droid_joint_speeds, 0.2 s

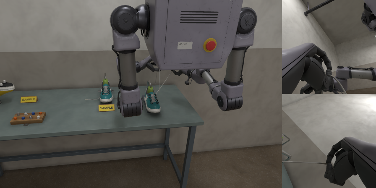R joints -6 6 111 80 -32 -84, 538 -145 1037, 79 32 -52, 34 48 81, 0, tips 15 40 108, 21 52 109, 5 43 68, -12 41 61, -27 38 55. L joints -5 -4 121 98 -86 -45, 334 -24 1136, -20 -90 -38, -27 42 -87, 0, tips 16 -39 108, 21 -49 109, 5 -44 68, -11 -41 61, -27 -38 55. Torso joints 587. Base. Camera -737 297 1496, 89 -16 -43, -17 -99 3

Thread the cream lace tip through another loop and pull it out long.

[0.00, 0.00, 0.00, 0.00, 0.00, 0.00, 0.99, 0.000, 0.000, 0.000, 0.000, 0.000, 0.000, 0.000, 0.000, 0.000, 0.000, 0.000, 0.000, 0.000, 0.000, 0.000, 0.00, 0.00, 0.00, 0.00, 0.00, 0.00, 1.00, 0.000, 0.000, 0.000, 0.000, 0.000, 0.000, 0.000, 0.000, 0.000, 0.000, 0.000, 0.000, 0.000, 0.000, 0.000, 0.000, 0.000, 0.000, 0.00]
